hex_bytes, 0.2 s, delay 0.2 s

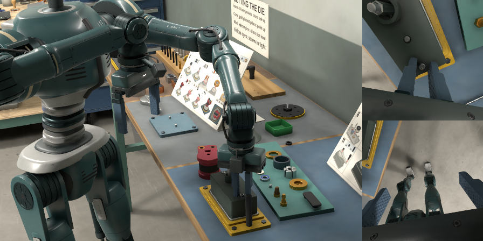R -126 505 1224, 0 100 0, -56 0 -83, 110. L 109 749 1287, 0 100 0, 92 0 -39, 19. Base. Camera 832, -2 39 92, 100 6 0

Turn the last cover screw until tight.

8008008008008008000008008008008007FF7F1FEF800800800
